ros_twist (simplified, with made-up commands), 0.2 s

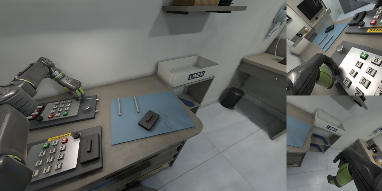R 351 -382 235, -1 0 -100, 100 0 -1, 28, tips 15 17 124, 15 77 125, 6 43 74, -10 40 66, -21 39 60. L 499 494 45, 0 -1 -100, -4 100 -1, 18, tips 16 -30 124, 24 -63 125, 6 -63 125, -10 -43 56, -22 -42 51. Base. Head 10 41. Camera 104 16 473, 75 13 -65, 18 -98 0

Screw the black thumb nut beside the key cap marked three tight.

right_twist: {linear: {x: 0.000, y: 0.000, z: 0.000}, angular: {x: 0.00, y: 0.00, z: 0.00}}
right_gripper: {position: 0.028}
right_thumb: {thumb_x: 0.000, thumb_y: 0.000, thumb_z: 0.000}
right_index: {index_x: 0.000, index_y: 0.000, index_z: 0.000}
right_middle: {middle_x: 0.000, middle_y: 0.000, middle_z: 0.000}
right_ring: {ring_x: 0.000, ring_y: 0.000, ring_z: 0.000}
right_little: {little_x: 0.000, little_y: 0.000, little_z: 0.000}
left_twist: {linear: {x: -0.003, y: 0.001, z: -0.004}, angular: {x: 0.01, y: 0.00, z: 0.13}}
left_gripper: {position: 0.015}
left_thumb: {thumb_x: 0.004, thumb_y: 0.115, thumb_z: 0.040}
left_index: {index_x: 0.004, index_y: -0.054, index_z: 0.015}
left_middle: {middle_x: 0.000, middle_y: -0.055, middle_z: 0.020}
left_ring: {ring_x: 0.000, ring_y: 0.000, ring_z: 0.000}
left_little: {little_x: 0.000, little_y: 0.000, little_z: 0.000}
cmd_vel: {linear: {x: 0.000, y: 0.000}, angular: {z: 0.00}}
head: {pan: 0.00, tilt: 0.00}
